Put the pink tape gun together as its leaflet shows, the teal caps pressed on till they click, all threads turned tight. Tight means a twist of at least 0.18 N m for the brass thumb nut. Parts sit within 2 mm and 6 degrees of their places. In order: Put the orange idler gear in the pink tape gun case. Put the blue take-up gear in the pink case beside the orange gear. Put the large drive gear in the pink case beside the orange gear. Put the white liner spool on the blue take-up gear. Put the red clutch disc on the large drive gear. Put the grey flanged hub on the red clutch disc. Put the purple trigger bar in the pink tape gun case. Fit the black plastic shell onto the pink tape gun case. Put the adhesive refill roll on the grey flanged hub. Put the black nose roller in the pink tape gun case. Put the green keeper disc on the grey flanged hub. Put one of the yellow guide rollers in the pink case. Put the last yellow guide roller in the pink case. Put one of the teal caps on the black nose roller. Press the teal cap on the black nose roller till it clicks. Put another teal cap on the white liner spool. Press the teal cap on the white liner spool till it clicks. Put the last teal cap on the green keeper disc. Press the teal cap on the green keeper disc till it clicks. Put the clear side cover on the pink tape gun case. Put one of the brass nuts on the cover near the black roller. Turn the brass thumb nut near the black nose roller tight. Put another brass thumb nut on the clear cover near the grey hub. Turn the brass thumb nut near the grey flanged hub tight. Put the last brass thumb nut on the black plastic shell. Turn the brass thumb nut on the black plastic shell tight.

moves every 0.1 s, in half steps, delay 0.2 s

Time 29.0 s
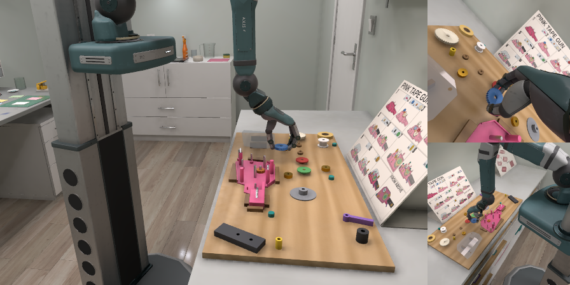C521 R548605510501600500600499491036t515521624i524572626m506572625e510465511

R455506462499510503500
R474510479500506500500
R491506491500504500500
hold
hold
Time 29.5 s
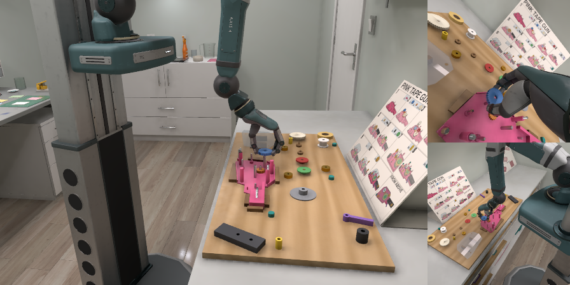C521 R535604501501600500598499482036t515521624i524572626m506572625e508464502

R500502496
R499504494
R498508496
R500512500
R500518500
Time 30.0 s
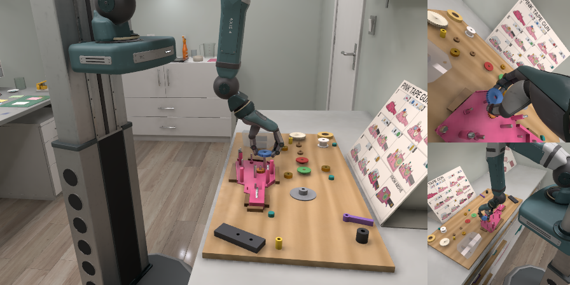C521 R535605500500600500598500481036t515521624i524572626m506572625e508464501

R500524500
R500528500
R500530500
R499518498
hold
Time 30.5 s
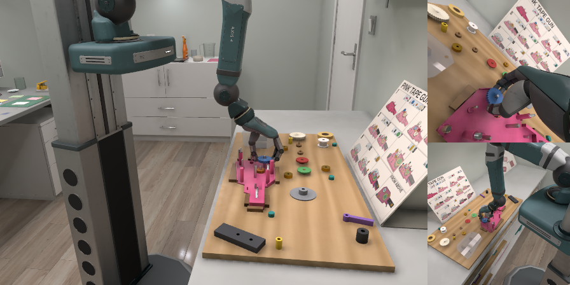C521 R535611500500600500598500481036t516521624i524572626m506572625e510469501

R500500500
hold
Rt500510498i499494499m500495499
Rt500503500i500498500m500498500
R500498500t500499500i500501500m500501500
R499496498t500497500i500503500m500503500
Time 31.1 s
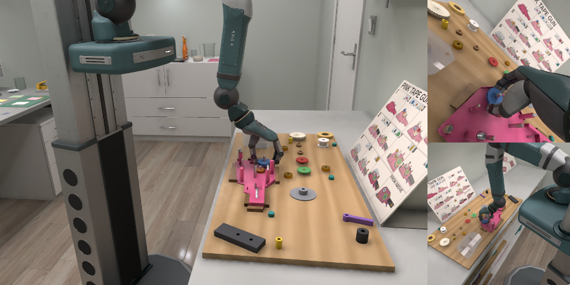C521 R535613500500600500598500481036t516521624i524572626m506572625e511472501

R500494500t500495500i500505500m500505500
R503480505t500484499i500517499m500516499
R509466514500496500500t500487500i500514500m500514500
R526462541500488500500t500491500m500510500
R544466570500480500500i500502500
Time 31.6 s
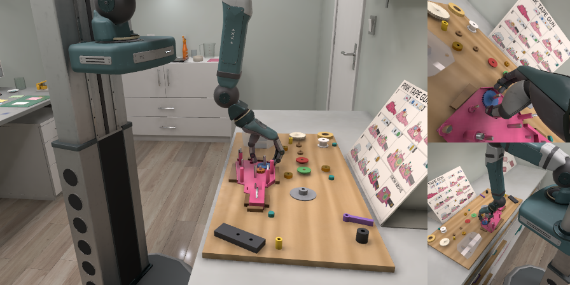C521 R536611500500600500598500481049t515514624i524578626m507578626e510470501

R556480589500476500500
R559496596500476500500
R559502596500476500500t500501500
R559502596500478500500
R560502598502480499500
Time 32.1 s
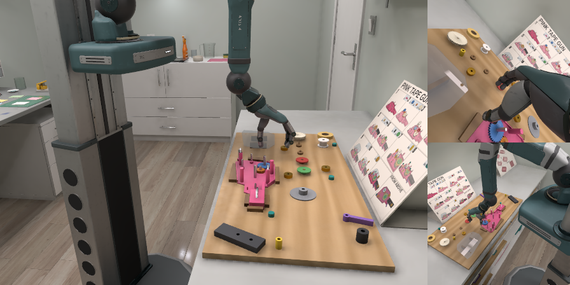C521 R547604518500600500600500498068t515505624i524588625m507588625e510464515

R560502598502480499500
R558502599500482500500
R558502599500482500500
R557504597500484500500
R556504591502486499500
